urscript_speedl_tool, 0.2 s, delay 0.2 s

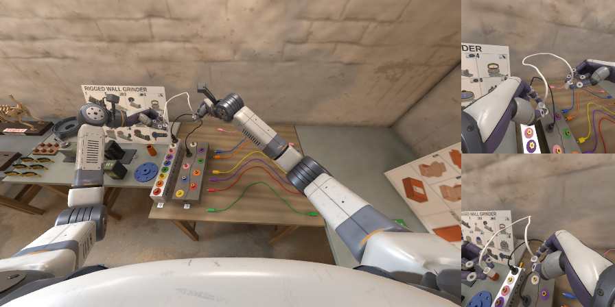R -150 422 537, -73 69 2, 4 0 100, 3, tips 15 34 124, 16 58 126, 7 45 63, -10 43 56, -22 42 51. L -279 432 491, 73 68 -3, -4 0 -100, 2, tips 15 -35 124, 16 -60 125, 7 -45 63, -11 -43 56, -22 -41 51. Base. Head 0 52. Camera 655, 0 78 62, 100 0 0

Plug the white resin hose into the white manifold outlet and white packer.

speedl(in_tool([-0.131, 0.000, 0.142, 0.00, 0.00, 0.00]), a=5) # right
rq_move(255) # right
set_thumb([0.000, 0.000, 0.000]) # right
set_index([0.000, 0.000, 0.000]) # right
set_middle([0.000, 0.000, 0.000]) # right
set_ring([0.000, 0.000, 0.000]) # right
set_little([0.000, 0.000, 0.000]) # right
speedl(in_tool([-0.116, -0.012, 0.080, 0.00, 0.00, 0.00]), a=5) # left
rq_move(254) # left
set_thumb([0.000, 0.000, 0.000]) # left
set_index([0.000, 0.000, 0.000]) # left
set_middle([0.000, 0.000, 0.000]) # left
set_ring([0.000, 0.000, 0.000]) # left
set_little([0.000, 0.000, 0.000]) # left
set_base([0.000, 0.000, 0.00])
set_head([0.00, 0.00])
